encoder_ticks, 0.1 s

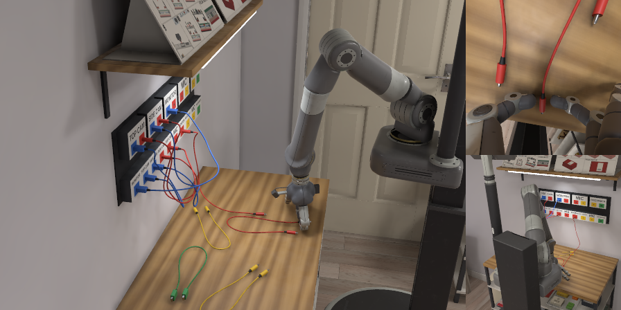R joints -48 49 -19 129 -128 -17 -124, 374 159 785, -5 -10 -99, 43 -90 7, 24, tips 0 -25 157, 30 125 157, 0 22 160, -30 125 157. Torso joints 825. Base. Camera -7 1846 1852, 32 -85 -42, -93 -36 1
1505,2602,1837,3515,595,1858,634,24,0,-25,157,30,125,157,0,22,160,-30,125,157,825,0,0,2048

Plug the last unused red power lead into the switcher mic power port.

1514,2610,1846,3511,598,1867,626,24,0,-25,158,30,125,158,0,22,160,-30,125,157,825,0,0,2048
